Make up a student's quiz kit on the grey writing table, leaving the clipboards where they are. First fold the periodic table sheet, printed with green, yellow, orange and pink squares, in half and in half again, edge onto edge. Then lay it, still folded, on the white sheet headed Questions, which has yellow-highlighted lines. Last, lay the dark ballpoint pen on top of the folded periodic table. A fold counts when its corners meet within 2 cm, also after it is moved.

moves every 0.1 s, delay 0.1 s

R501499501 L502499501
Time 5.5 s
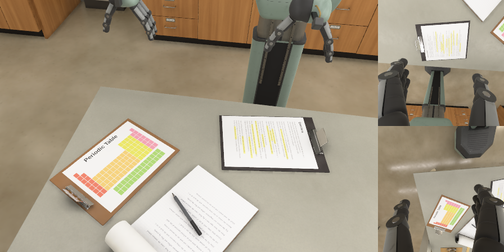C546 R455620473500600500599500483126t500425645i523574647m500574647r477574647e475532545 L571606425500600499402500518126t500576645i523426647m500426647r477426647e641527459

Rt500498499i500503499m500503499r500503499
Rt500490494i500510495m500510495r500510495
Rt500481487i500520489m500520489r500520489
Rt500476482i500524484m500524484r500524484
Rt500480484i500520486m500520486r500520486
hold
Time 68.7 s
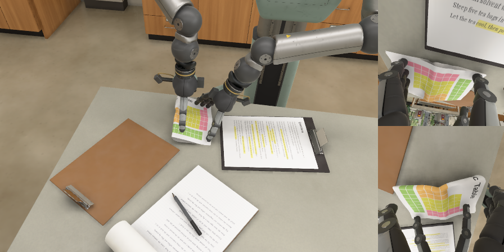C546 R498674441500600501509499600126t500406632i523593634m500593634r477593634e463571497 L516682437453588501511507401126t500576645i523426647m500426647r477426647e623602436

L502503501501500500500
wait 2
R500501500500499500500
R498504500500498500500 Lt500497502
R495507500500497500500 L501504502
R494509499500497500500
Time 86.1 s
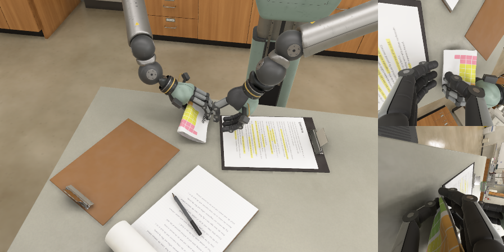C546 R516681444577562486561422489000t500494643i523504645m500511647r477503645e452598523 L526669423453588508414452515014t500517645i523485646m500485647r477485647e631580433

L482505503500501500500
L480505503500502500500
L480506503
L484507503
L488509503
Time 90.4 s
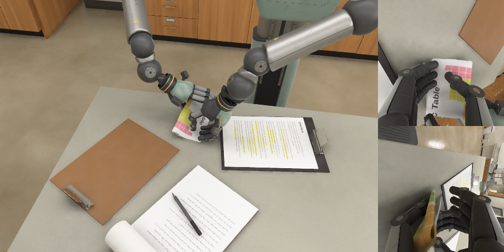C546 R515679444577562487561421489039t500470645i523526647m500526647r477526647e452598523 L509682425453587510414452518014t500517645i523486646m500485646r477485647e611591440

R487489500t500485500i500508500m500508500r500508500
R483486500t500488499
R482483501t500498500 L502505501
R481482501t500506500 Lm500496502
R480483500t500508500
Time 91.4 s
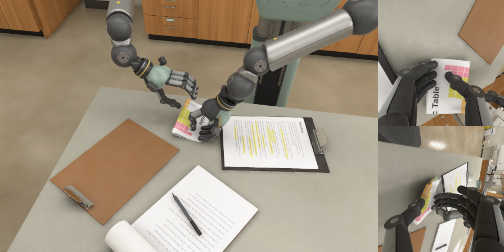C546 R497664445576563488563423492070t500456645i523543647m500543647r477543647e451593527 L509682425453587510414452518015t500517645i523485646m500484647r477484647e611591440

R495496498494487508500
R495496498493485509500
R495496498492485509500 L502505501r500493502
R496496498493485508500e503489483
R496496498493485509500e503489484
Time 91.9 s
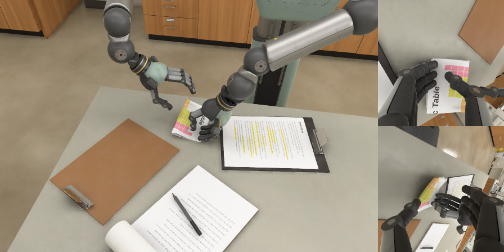C546 R493662444568573497572433518084t500448645i523550647m500550647r477550647e453590519 L509682425453587510414451518014t500517645i523485647m500485647r477485647e612591440

R496496498493485509500e503487486 Li500493502
R497496499493485509500e504485488 Lm500497501
R497496498492485509500e504487490 L502504501
R496496498492486508500e504487492
R496496499493486508500e505486491 Lr500494501
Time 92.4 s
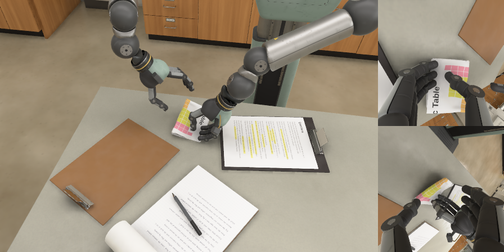C546 R490661443555583504573450547084t500448645i523550647m500550647r477550647e455583513 L509681425453587510414452518014t500517645i523485647m500485647r477484647e612591440

R496496499493485509500e504487493 L502505501
R497496499493486509500 Li500493501
R498497498492485509500 Lm500497501
R501499498493485508500
R505502498493486508500 Li500492502
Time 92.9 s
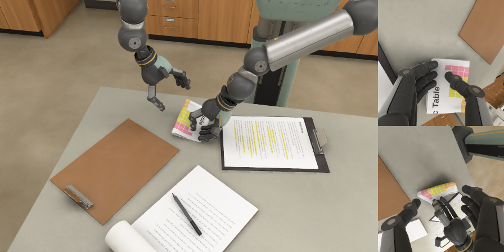C546 R488659442540592504563469572084t500448645i523550647m500550647r477550647e456577511 L509682425453587510414451518014t500517645i523485646m500485647r477485647e612591440

R509505498492486509500
R512507498492485509500
R513507497493485508500
R513507497493486508500 Lr500495502
R512506498493488507500 L502505501
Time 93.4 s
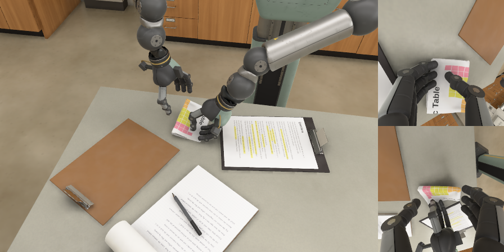C546 R492662440524597500543489590084t500448645i523550647m500550647r477550647e457576509 L509682425453587510414452518014t500517645i523485646m500485646r477485646e611591440

R509505499495491506500
R506503500497494504500
hold
hold
R501500500
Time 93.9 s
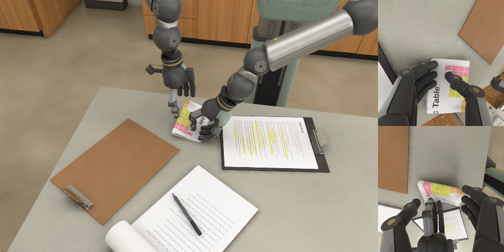C546 R495665439515599496530500595084t500448645i523550647m500550647r477550647e457576508 L509682425453587510414451518014t500517645i523485646m500485646r477485647e611591440

R503502500 Li500493503
R505505500
R506509501500500501500
R506512501
R503513501500500502500e503501492
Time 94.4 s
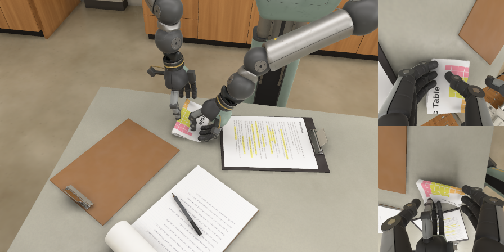C546 R497667439515599496530500595084t500448645i523550647m500550647r477550647e458576507 L509682425453587510414452518014t500517645i523485647m500485646r477485647e611591440

R499514502501500503500e503500492
R498514502501500503500
R498514502501500503500 Li500492502
R497514501500500503500
R497514501500500503500
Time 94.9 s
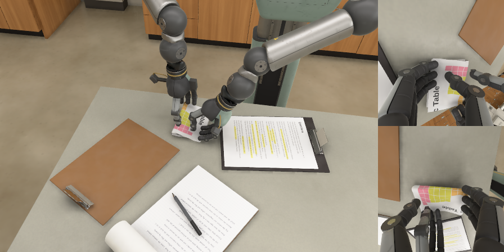C546 R496675440510599497530499595086t500448645i523550647m500551647r477550647e459577503 L509682425453587510414452518014t500517645i523485647m500485646r477485647e611591440

R497514502501500503500 Lm500497502
R497513502501500503500 Li500491503
R498509501
R498506501500500502500
hold
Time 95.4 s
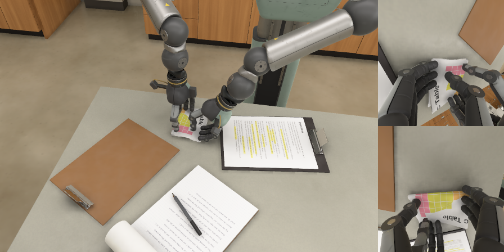C546 R495682440506600499530500595085t500448645i523550647m500550647r477550647e460580500 L509682425453587510415451518014t500517645i523485647m500485647r477485647e611591440

hold
R500501501
Rt500500499m500501499
Rr500501500
hold
R500502501m500502500 Lm500496501
R501504501
R501504501
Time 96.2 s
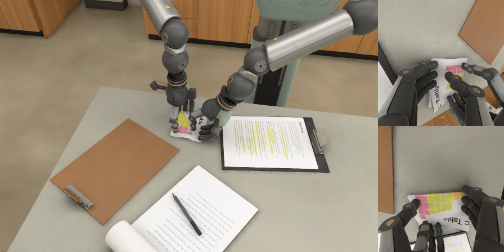C546 R494683440505600499530500595085t500448644i523550647m500550646r477551647e460580500 L509682425452587510415451518014t500517645i523485647m500485647r477485647e611591440

Rm500502501
R500504501
Rt500500501
Ri500501500
hold
hold
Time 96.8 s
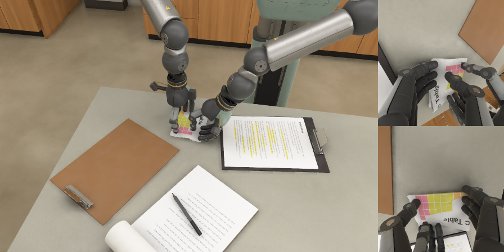C546 R494684440505600499530499595085t500448645i523550647m500550647r477551646e460580499 L509682425452587510415451518014t500517645i523485647m500485647r477485647e611591440

hold
R501498502r500499500 Li500490503
R500492502t500501500i500499500m500499500r500498500
R500487501t500505500i500496500m500496500r500495500
R501484501t500507500i500494500m500494500r500493500
R501487500t500509500i500491500m500491500r500491500 L502504501
R500492500t500509500i500490500m500489500r500490500
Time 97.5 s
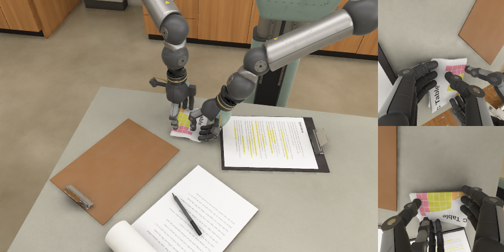C546 R494679440504600499530500595079t500451645i523548647m500548647r477547646e460579501 L509682425453587510414452518014t500517645i523485647m500485647r477485647e611591440

R499496500t500507500i500489500m500488500r500489500
R499498500t500506500i500488500m500488500r500488500 L502505501
R498499500t500507500i500488500m500488500r500488500
R498501500t500509500i500494500m500495500r500495500
R499503500t500511500i500495500m500495500r500495500
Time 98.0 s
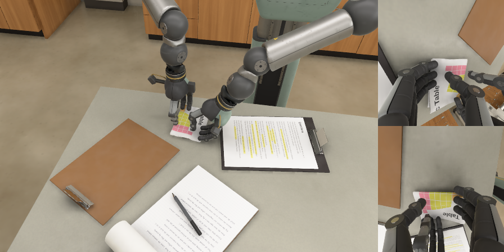C546 R493677440504600499530500595054t500461645i523532647m500532647r477532647e459578502 L509682425452587510414451518014t500517645i523485647m500485647r477485647e611591440

R499505501t500504499i500497499m500497499
R499507501t500513496i500491498m500491498r500491498
R499508501t500502500i500498500m500498500r500498500
R499508500t500502500 Lr500495501
R500508500t500508499i500496500m500496500r500496500
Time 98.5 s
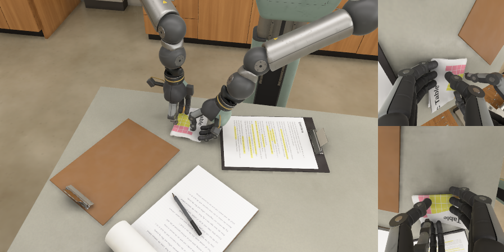C546 R492680440504600499530500595034t500473643i523524646m500524646r477524646e459580502 L509682425452587510414451518014t500517645i523485647m500485647r477485647e611591440

R501509501t500500501i500501501m500502501r500502501
R501508501i500501500r500502500
R501507500
R501507500m500504501
Rt500496501i500503501
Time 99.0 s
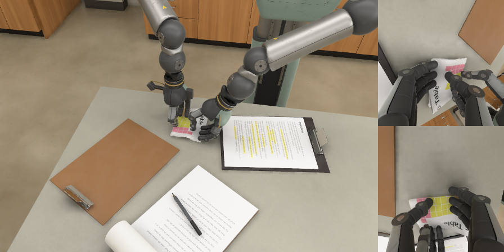C546 R492684440504600499530500595031t500475644i523524646m500524646r477525646e459581501 L509682425452587510415451518014t500517645i523485647m500485647r477484647e611591440

Rm500505501
Rt500495501i500503501 L502506501i500491502m500497501
Rt500494501
R501507501500500499500t500493502i500504502m500505502 L502505501r500496501
Rm500506502 Lr500496502
Rt500492502
R501506501 L502505501
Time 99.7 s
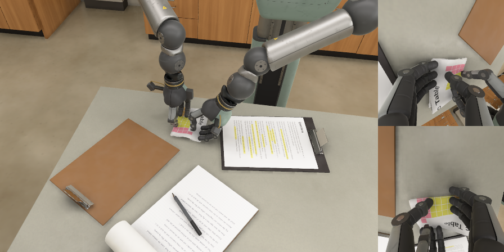C546 R492684440504600499530500596032t500475644i523525646m500524646r477526646e459581500 L509682425452587510415451518014t500517645i523485646m500485646r477485646e611591440

R500502501t500491502i500505502m500507502
R499497502t500496502i500502502m500503502r500499501 Li500490503
R497488503t500499500i500501500m500502500r500500501 Lm500496502
R495480503500502499500t500511497i500494498m500496499r500496499e498489508 L502505501r500495502
R495479502502505497500t500520493i500489496m500490497r500491497e499492505
R496485502503508495500t500524491i500487496m500487497r500488496e499497504 L502504501
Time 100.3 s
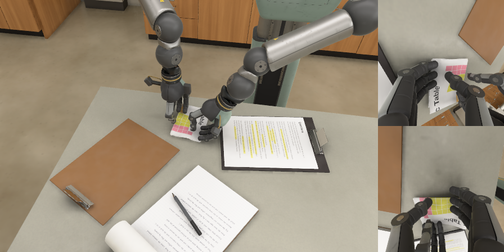C546 R490678441506600499531499595031t500476644i523524646m500524646r477524646e459579503 L509682425453587510414452518014t500517645i523485646m500485647r477485647e611591440

R498491502504511493500t500496502i500501501m500501501r500501501
R499496501503508495500m500504502r500504502 L502505501
Rm500506502
hold
R501499500500500500500 Li500490503
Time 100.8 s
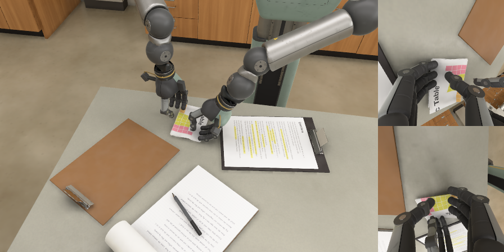C546 R489675441514599502542492590027t500477644i523522646m500522646r477522646e458578505 L509682425453587510414452518014t500517645i523485646m500485647r477485647e611591440

R501497500501502499500
R500495500503506497500
R500495501504510495500
R499496501505513493500
R498497502505515491500
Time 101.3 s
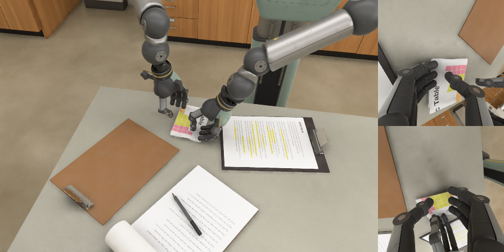C546 R489673442520598505551485585030t500475645i523523646m500522646r477522646e458579505 L509682425452587510415451518014t500517645i523485646m500485647r477485647e611591440

R498498502505515490500
R498498502505515491500
R498498502506516491500
R499497502506515491500
R499497502505515491500 Lm500496501
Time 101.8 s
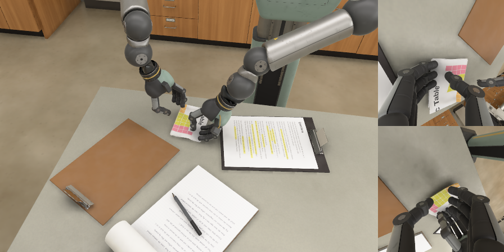C546 R488672442538592506569467564030t500475645i523523646m500522646r477522646e456582508 L509682425453587510415451518014t500517645i523485646m500485647r477485647e611591440

R498498503505515491500
R498498503505515491500
R499498503506515490500
R499498502506515491500 Li500491503
R499498503505515491500 Li500491503
